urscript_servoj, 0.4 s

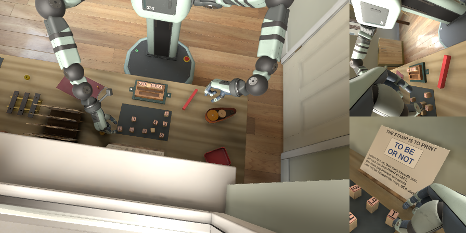R joints 113 29 38 82 3 -8 -20, 639 -104 49, -4 53 -85, 99 14 4, 12, tips 13 22 104, 13 57 105, 5 36 62, -8 34 55. L joints 149 41 6 91 -16 -70 -136, 488 262 171, 38 -30 -88, 61 79 0, 13, tips 12 -21 104, 13 -58 105, 6 -36 62, -9 -34 55. Torso joints 590. Base. Camera 857 101 1026, -30 4 -95, -14 99 8
servoj([1.9669, 0.5016, 0.6666, 1.4285, 0.0570, -0.1433, -0.3569]) # right
rq_move(216) # right
set_thumb([0.013, 0.022, 0.104]) # right
set_index([0.013, 0.057, 0.105]) # right
set_middle([0.005, 0.036, 0.062]) # right
set_ring([-0.008, 0.034, 0.055]) # right
servoj([2.5961, 0.7133, 0.1021, 1.5841, -0.2732, -1.2135, -2.3810]) # left
rq_move(213) # left
set_thumb([0.012, -0.021, 0.104]) # left
set_index([0.013, -0.058, 0.105]) # left
set_middle([0.006, -0.036, 0.062]) # left
set_ring([-0.009, -0.034, 0.055]) # left
set_torso([0.590])
set_base([0.000, 0.000, 0.0000])

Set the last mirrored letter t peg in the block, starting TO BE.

servoj([1.9352, 0.4765, 0.6747, 1.4146, 0.0554, -0.1236, -0.3385]) # right
rq_move(217) # right
set_thumb([0.013, 0.021, 0.104]) # right
set_index([0.013, 0.056, 0.105]) # right
rq_move(214) # left
set_thumb([0.013, -0.022, 0.104]) # left
set_base([0.000, 0.000, -0.0002])
